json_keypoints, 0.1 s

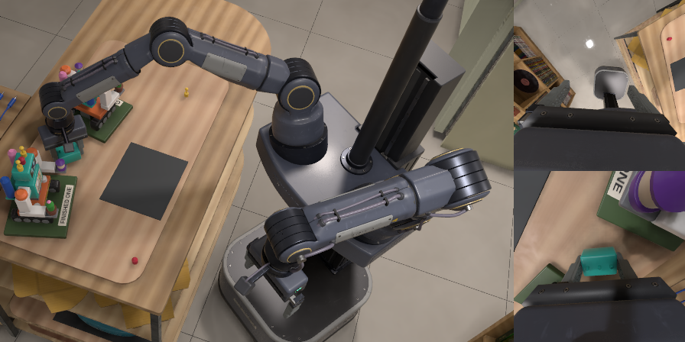R 579 -483 878, 0 0 -100, 99 -16 0, 57. L 475 198 1190, 0 0 -100, 0 -100 0, 110. Base. Camera 860 433 2237, -42 -36 -83, -79 60 13
{"right": {"points": [579.2, -483.2, 998.4, 540.9, -476.8, 878.5, 617.4, -488.9, 878.4]}, "left": {"points": [475.2, 198.1, 1309.9, 474.9, 133.2, 1189.9, 474.9, 263.2, 1190.0]}, "base": [0.0, 0.0, 0.000]}

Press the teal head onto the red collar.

{"right": {"points": [579.3, -483.5, 998.1, 545.8, -477.7, 878.2, 612.3, -488.3, 878.0]}, "left": {"points": [475.0, 198.1, 1309.9, 474.9, 133.1, 1189.9, 474.9, 263.1, 1189.9]}, "base": [0.1, -0.1, 0.000]}
